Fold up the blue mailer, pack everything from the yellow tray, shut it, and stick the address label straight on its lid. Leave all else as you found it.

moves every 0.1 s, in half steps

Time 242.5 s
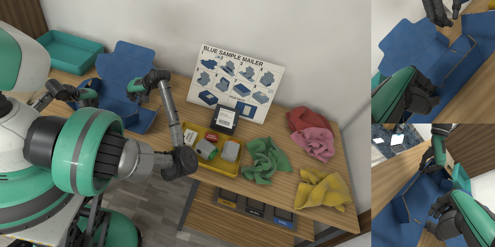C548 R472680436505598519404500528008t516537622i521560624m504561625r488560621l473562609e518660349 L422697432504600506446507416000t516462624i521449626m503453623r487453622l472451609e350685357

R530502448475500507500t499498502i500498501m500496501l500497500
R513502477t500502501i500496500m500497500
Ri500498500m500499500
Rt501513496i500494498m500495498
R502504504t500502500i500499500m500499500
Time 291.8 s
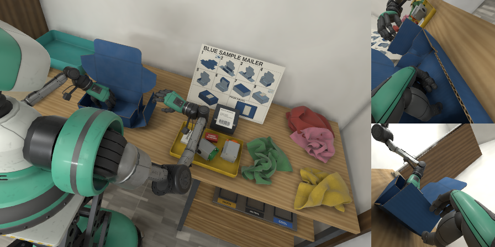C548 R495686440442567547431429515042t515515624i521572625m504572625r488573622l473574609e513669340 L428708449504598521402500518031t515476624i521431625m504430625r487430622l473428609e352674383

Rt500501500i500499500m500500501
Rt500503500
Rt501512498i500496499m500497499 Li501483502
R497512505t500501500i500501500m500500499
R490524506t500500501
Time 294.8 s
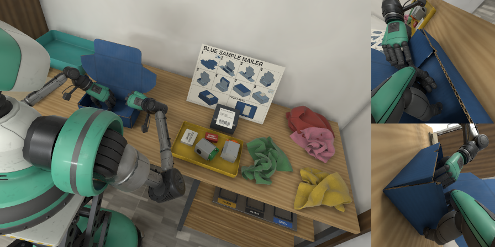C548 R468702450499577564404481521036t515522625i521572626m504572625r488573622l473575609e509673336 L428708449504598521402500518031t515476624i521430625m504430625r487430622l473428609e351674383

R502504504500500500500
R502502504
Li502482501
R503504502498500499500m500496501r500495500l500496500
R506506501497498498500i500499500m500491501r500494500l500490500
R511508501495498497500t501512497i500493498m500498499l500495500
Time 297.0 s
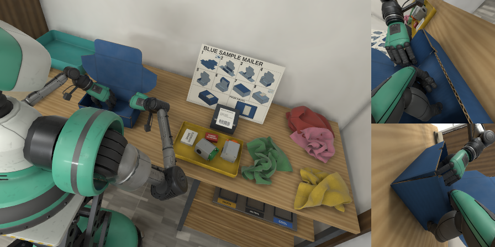C548 R471704450502580559403487521011t514536622i522562625m505562624r488562621l473563609e510672337 L428708449504598521402501518032t515476624i521429626m504430625r487430622l473428609e352674383

R497520501487498495500t508515495i498489496m500495498r500497499
R497526501490498494500t508513496i500490496m500496498
R497530501492498493500t508511497i500491497m500497499r500498499 Li502491501
R497530498494500494500t507511497i500493498m500499500
R498524499496500495500t506511497i500495499
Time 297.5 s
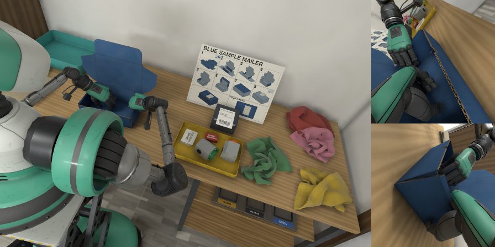C548 R471706450506584555402494521011t516535623i520560624m504561624r488561621l473563609e510671340 L428708449504598521402501517032t515476624i521429626m504430625r487430622l473428609e352674383

Rt505510497r500501500
Li502492502
Rt505511497i500493498m500498500l500499500
Ri500494498l500498500
R497516501
Li501492501
Rt504512496i500493498
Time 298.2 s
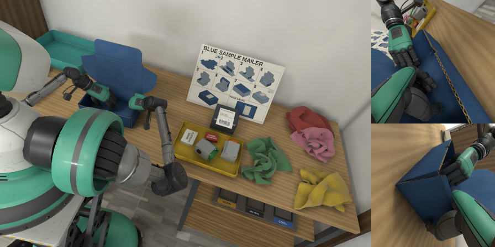C548 R471707449507584554402495521011t516535623i520560624m504561624r488561621l473561609e510671340 L428708448504598521402501517031t515476624i521429626m504430625r487430622l473428609e352674383

Rt505523491i500488496m500496499r500498500 Li501493501
Rt506531485i500483494m500493498
R497514501t506531485r500497499 Li502493501
Rt507531485i500485494m500494498r500497499l500498500
Ri499486494
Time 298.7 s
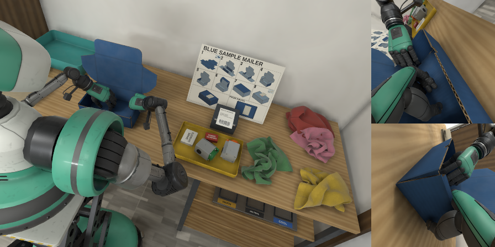C548 R472707449508584553403496522004t516538622i521556623m504557624r488559620l473560609e510671341 L428708448504598521402501517031t515476624i521430626m504430625r487430622l473428609e352674383

Rt506531484
Li501493501
hold
Rr501498500
hold
Rm500496498r500497499
R496516502t506526488i500489495m500498499
R499520502t505520492i501492497m500499500r500498499
R501526503t505515494i501495498m500501500r500499500 Li502494501
R502532504t504513496i500496499m500501501
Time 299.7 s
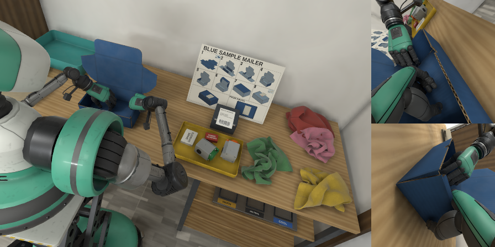C548 R472707449508584553402496522005t516537623i521556624m504558624r488558620l473559609e510671341 L428708448504598522401500517032t515476624i521429625m504430625r487430622l473428609e352674383

R502536504t501512496m501500500r500501501
R504540505t501511496i500497499m501500499 Li502496501
R504540505t501510497i500498499m500500499
R504542505t502509497m500501500r500499500 Li502497501
Rt502509498i500498500
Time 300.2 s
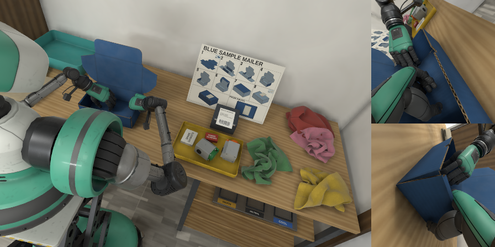C548 R472708449508585552403496523006t514536623i520556624m504559624r488559621l473559609e510671341 L428708448504597522401501517032t515476624i521428625m504430625r487430622l473428609e352674383

R506540506t502509498
Rt502509498i500499500 Li502498501
Rr500499500
Rt502509497
Rt502510497i500499500 Li502499501
Rt504521491i500493497m500497499r500497499
Rt506533483i500486494m500494497r501496498
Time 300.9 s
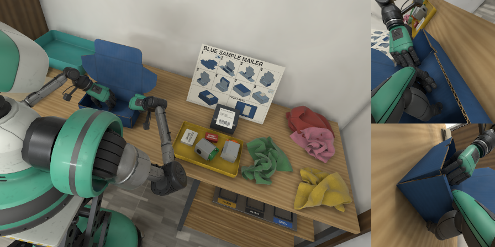C548 R472708449508585552403496523005t514537623i520556624m504558623r487557621l473559609e510671341 L428708448504597522401501517031t515476624i521429625m504430625r487430622l473428609e352674383

Rt506533483r501496498
Rt506534483i499485494m500494498l500498500 Li502499501
hold
Li502499501
Ri500485493l500498499
Li502500501
hold
R505536503t503522491i499491496m500497498r500498499l500499500
R503530502t500504499i499499500m500499500r500499500l500500501
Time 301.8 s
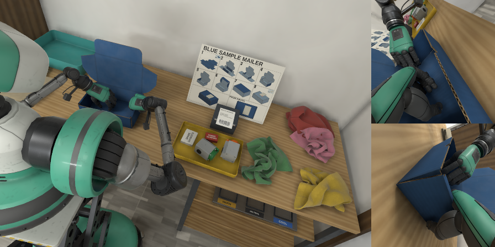C548 R472708449509585552403496523004t514537623i521555624m504556623r488557621l473558609e510671341 L428708448505597522401501517031t515476624i521430626m504430625r487430622l473428609e352674383

R503524502t500499500i500501500m500501500r500501500l500501500
R501516503t500499500i500502500m500502500r500502500l500502500
R501502503t501499500i500502500m500503500r500503500l500503500 Li502499500
R499482502t501499499i500503500m500503500r500503500l500503500
R499470502t501493500i500508501m500507501r500507500l500510500
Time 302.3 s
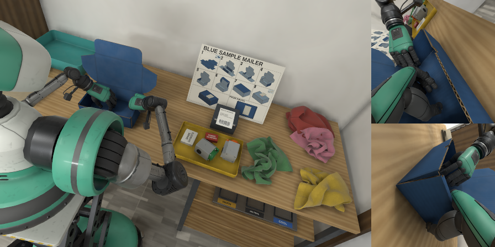C548 R471707449508585552402496521011t514533624i520558624m504560623r488560621l473561610e510671341 L429708449505598521402501517031t515476624i522431625m504430625r487430622l473428609e352674383

R497476501t501491500i501508501r500507500l500507500
R497492501t500494501m500505501l500506500
Rt500498501i501503501 Li501498501
Rm500502501
R499498502t500499500i500503500m500503500r500502500l500502500 L494518499i500498501
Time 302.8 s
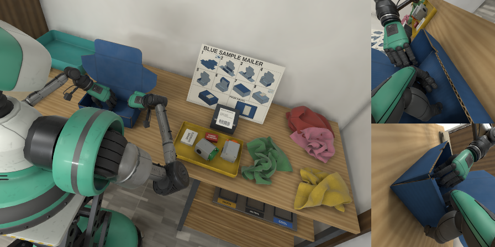C548 R471703449507584554402495521026t515526624i521567626m504567625r488567621l473570610e511670341 L429708449504598521402501517031t515476624i522431625m504430625r487430622l473428609e352674383

R498464496497500498500t500498500i500503500m500504500r500504500l500503500 L494488499
R496418491490500497500t500499500i500501500m500501500r500502500l500501500 L494448499
R494388487484500496500t500496500i500504500m500504500r500504500l500505500 L497410501
R495384481484500496500 L498394499i499501499
R525416468488500498500m500503500 L498394499
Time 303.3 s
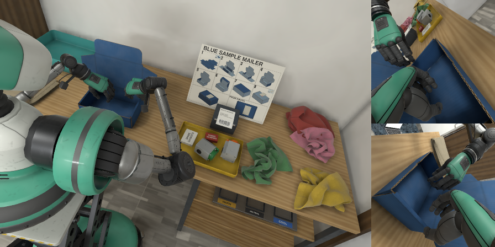C548 R470682446510588546402500521036t515522624i521572625m504572625r488573621l473575610e515665346 L428691449502598521401499517031t515476624i521430626m504430625r487430622l473428609e351671387

R564456453494504499500 L496398500
R579486451495516504500 L465420501505502499500e488486514
R568496458495528509500t500498500i500501500m500501500r500502500l500501500 L422446504513504498500
R553500468496538511500i500502500m500502500 L390464506516506496500
R546500471497540510500 L379470509517506494500
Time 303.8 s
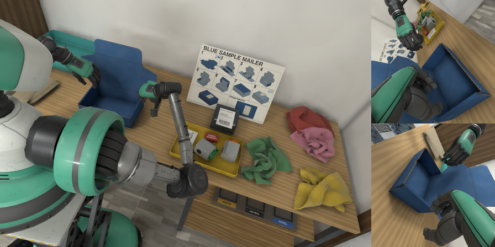C548 R485678436512590541407496538039t514520624i521574625m504574625r488574621l473576610e524660334 L415675450505596528402499519031t515476624i521430625m504430625r487430622l473428609e344668388

R548502472495540509500t501497500i500503500m500503500r500503500l500503500 L379470509519504495500
R551506472495540509500t501498500i500501500m500501500r500501500l500502500 L383470507519504495500
R553508473494540510500t500496500i500504500m500504500r500504500l500504500 L383468507518506497500e434496462
R553508473496540511500t500498500i500501500m500501500r500501500l500501500 L385470508518506497500
R550508473497540510500t500495500i500505500m500505500r500505500l500504500 L418480506513504498500
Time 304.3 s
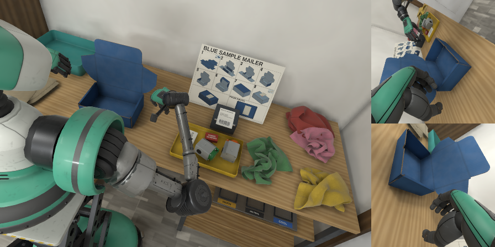C548 R499679428517593532429489570047t515516624i521577625m504578625r488578621l473580610e525659320 L383666452511589545403500524031t515476624i521430625m504430625r487430622l473428609e326667379

R548510472495540509500t500499500i500501500m500501500r500501500l499501500
R550510473495540509500t500495500i500505500m500505500r500505500l500505500 L493500500
R552510474494540510500t500499500i500501500m500501500r500501500l500501499
R553510473494540510500t500495500i500505500m500505500r500505500l500504500
R551510472495540509500t500499500i500501500m500501500r500501500l500501500
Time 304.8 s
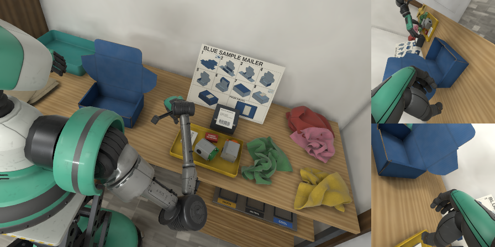C548 R512682421517596522459487590057t515511624i521583625m504583625r488584621l473586610e522661310 L381665452512588545403500525031t515476624i521430625m504430625r487430622l473428609e323667378

R550510473495540509500t500494500i500505500m500505500r500505500l500504500
R550508473497540510500t500499500i500501500m500501500r500501500l500501500
R550508473497540510500t500494500i500506500m500506500r500506500l500503499
R551510472495540509500t500499500i500502500m500501500r500502500
R550510473494540510500t500494500i500506500m500505500r500506500l500505498
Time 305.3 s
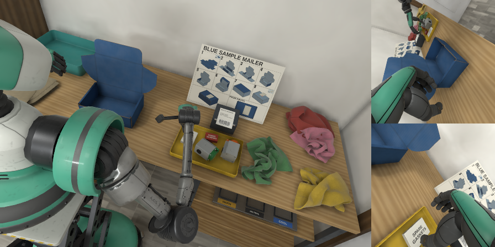C548 R524684414515598513493488599067t515506624i521588625m504588625r488588621l473590609e516665303 L381665452511588545403500525031t515476624i521430625m504430625r487430622l473428609e323667378

R551510472494540510500t500498500i500501500m500502500r500501500l500501500
R551510472495542509500t500494500i500505500m500506500r500505500l500503499
R551508472495540509500t500498500i500502500m500502500r500502500
R550508473497540510500t500495500i500505500m500505500r500505500l500505498
R550508473497540510500t500498500i499502500m500502500r500502500l500503499
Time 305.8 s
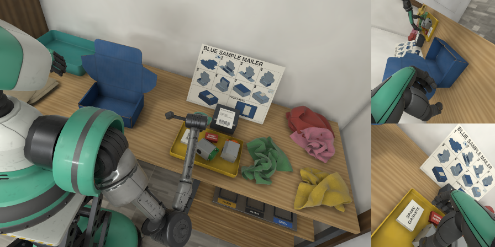C548 R537686406509599506529492595079t515500625i521594626m504594625r488595621l473595607e512668301 L381665452511588545403500525031t515476624i521430625m504430625r487430622l473428609e323667378

R550510473495540509500t500495500i499505500m500505500r500505500l499504498
R553510473495540509500t500498500i500502500m500502500r500502500l500502499
R551510472494540510500t500495500i500504500m500505500r500505500l500504498
R550508473496538511500
R534504480497526505500
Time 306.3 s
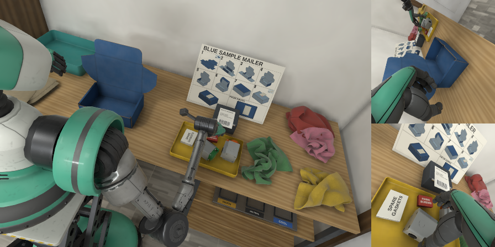C548 R549689399500600500560500580091t514493624i521600626m504600625r488600621l473598605e510670303 L381665452511588545403500525031t515476624i521430625m504430625r487430622l473428609e323667378

R516502493499512502500l499502499
hold
hold
R498500499
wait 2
R499498497
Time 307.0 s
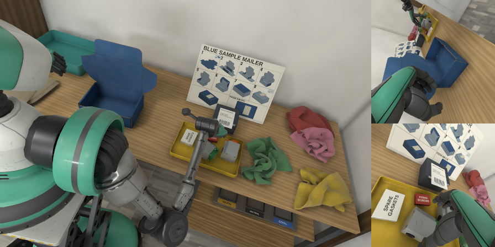C548 R550689399500600500562500578092t515493624i521600626m504600625r488601621l472598605e510670303 L381666452511588545403500525031t515476624i521430625m504430625r487430622l473428609e323667378

hold
R499498497
hold
hold
R500504500
R500528500500496500500
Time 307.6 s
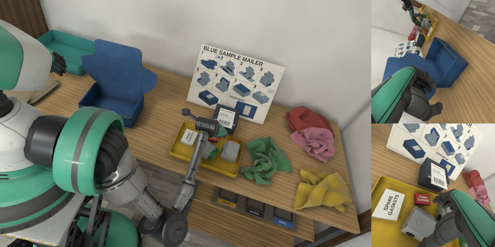C548 R550689398500600500562500578092t515493624i521600626m504600625r488601621l472599605e509670303 L381666452511588545403500525031t515476624i521430625m504430625r487430622l473428609e323667378

R503556499500494500500
R503572499
R500568500500498500500
R500552500
R500532500
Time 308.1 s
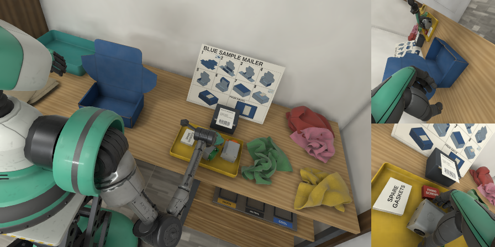C548 R550704398500600500560501580092t515493624i521600626m504600625r488601621l472599605e505672301 L381666452511588545403500525031t515476624i521430625m504430625r487430622l473428609e323667378

R500514500
hold
hold
Rt500502500i500498500m500497500r500497500l500497501
Rt500504500i500496500m500495500r500495500l500495502
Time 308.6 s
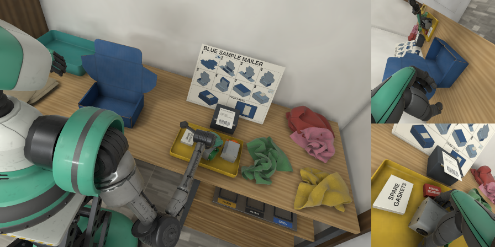C548 R550706399500600500560500580089t515495625i521598626m504598625r488599621l473595607e505673301 L381666452511588545403500525031t515476624i521430625m504430625r487430622l473428609e323667378

Rt500504500i500496500m500495500r500495500l500495502
Rt500504500i500496500m500495500r500495500l499494502
Rt500504500i500496500m500495500r500495500l499495501
Rt500504500i500496500m500495500r500495500l499497500
Rt500503500i500496500m500495500r500495500l499501499
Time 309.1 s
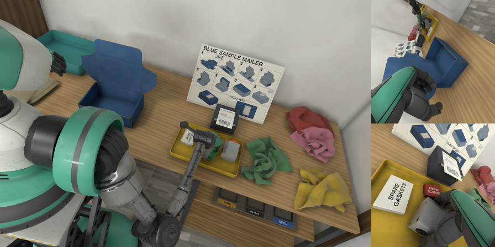C548 R550706399500600500560500580074t515501625i521591626m504590625r488591621l473583611e505673301 L381666452511588545403500525031t515476624i521430625m504430625r487430622l473428609e323667378

Rt500503500i500496500m500495500r500495500l499503498
Rt500503500i500496500m500495500r500495500l499503498
Rt500503500i500496500m500495500r500495500l499503498
Rt500503500i500496500m500495500r500495500l499508498
R501488498t500498500i500496500m500495500r500495500
